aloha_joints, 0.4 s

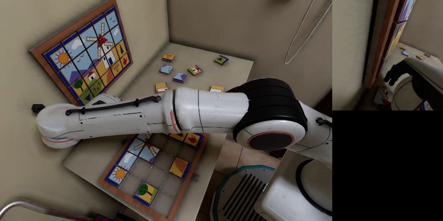R joints -38 53 51 -72 95 97, 761 327 886, 29 4 -96, 29 -96 5, 67, tips 21 22 177, 34 111 178, 9 110 178, -14 57 94, -30 56 85. Torso joints 421. Base. Camera 291 413 1437, 46 -39 -79, -72 -69 -8
[-0.656, 0.933, 0.893, -1.265, 1.667, 1.694, 0.49, 0.021, 0.022, 0.177, 0.034, 0.111, 0.178, 0.009, 0.110, 0.178, -0.014, 0.057, 0.094, -0.030, 0.056, 0.085, 0.421, 0.000, 0.000, 0.000]

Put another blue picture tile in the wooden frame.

[-0.657, 0.931, 0.911, -1.260, 1.645, 1.713, 0.50, 0.021, 0.022, 0.177, 0.034, 0.110, 0.178, 0.009, 0.111, 0.178, -0.014, 0.057, 0.093, -0.030, 0.056, 0.085, 0.421, 0.000, 0.000, 0.000]
